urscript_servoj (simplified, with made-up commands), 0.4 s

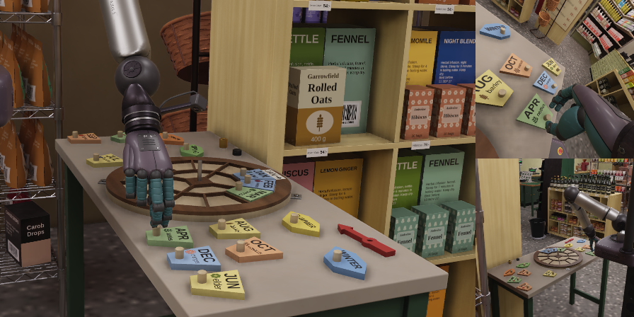R joints -25 63 -46 125 29 7 67, 351 -206 46, 0 0 -100, -13 -99 0, 27, tips 15 26 124, 24 67 125, 7 69 125, -10 40 66, -22 39 59. Torso joints 689. Base. Camera 0 -1224 437, 42 87 -26, 90 -42 5
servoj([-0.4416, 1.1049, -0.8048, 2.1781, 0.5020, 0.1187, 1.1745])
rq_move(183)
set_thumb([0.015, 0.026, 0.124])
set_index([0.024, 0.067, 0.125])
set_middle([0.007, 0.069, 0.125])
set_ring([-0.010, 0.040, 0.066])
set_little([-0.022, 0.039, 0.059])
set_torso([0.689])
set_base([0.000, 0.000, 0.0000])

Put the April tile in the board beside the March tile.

servoj([-0.4202, 1.1566, -0.7585, 2.1560, 0.5252, 0.0855, 1.1916])
rq_move(217)
set_thumb([0.015, 0.032, 0.124])
set_index([0.024, 0.059, 0.125])
set_middle([0.007, 0.062, 0.125])
set_little([-0.021, 0.039, 0.059])
